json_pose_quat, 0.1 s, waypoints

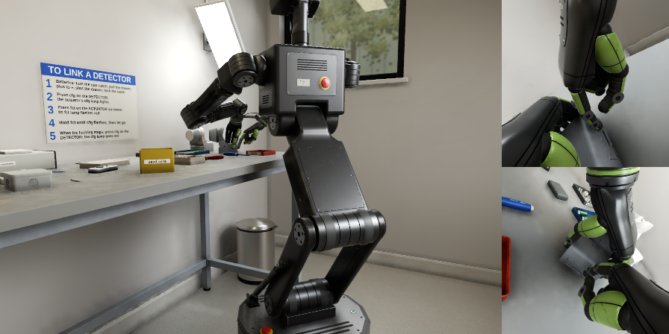R 549 11 874, 2 6 -100, 26 96 7, 0, tips 33 78 95, 31 111 121, 6 40 64, -10 38 59, -22 37 55. L 544 105 884, 7 22 -97, -96 30 -1, 75, tips 14 -2 124, 21 -92 125, 4 -92 125, -12 -93 122, -27 -94 107. Base. Camera -1177 633 988, 93 -34 -12, -34 -94 -1
{"right": {"position": [0.549, 0.011, 0.874], "rotation": [0.006, 0.131, 0.991, 0.033], "gripper": 0.000, "thumb": [0.033, 0.078, 0.095], "index": [0.031, 0.111, 0.121], "middle": [0.006, 0.040, 0.064], "ring": [-0.010, 0.038, 0.059], "little": [-0.022, 0.037, 0.055]}, "left": {"position": [0.544, 0.105, 0.884], "rotation": [0.094, -0.590, 0.799, 0.066], "gripper": 0.075, "thumb": [0.014, -0.002, 0.124], "index": [0.021, -0.092, 0.125], "middle": [0.004, -0.092, 0.125], "ring": [-0.012, -0.093, 0.122], "little": [-0.027, -0.094, 0.107]}, "base": [0.000, 0.000, 0.000]}

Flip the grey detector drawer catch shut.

{"right": {"position": [0.550, 0.009, 0.864], "rotation": [0.006, 0.133, 0.991, 0.027], "thumb": [0.033, 0.079, 0.094], "index": [0.029, 0.113, 0.120], "middle": [0.005, 0.040, 0.064]}, "left": {"position": [0.542, 0.104, 0.877], "rotation": [0.090, -0.588, 0.801, 0.067], "gripper": 0.061, "thumb": [0.018, -0.048, 0.116], "index": [0.021, -0.067, 0.124], "middle": [0.004, -0.080, 0.124], "ring": [-0.012, -0.085, 0.122], "little": [-0.030, -0.095, 0.107]}, "base": [0.000, 0.001, 0.001]}
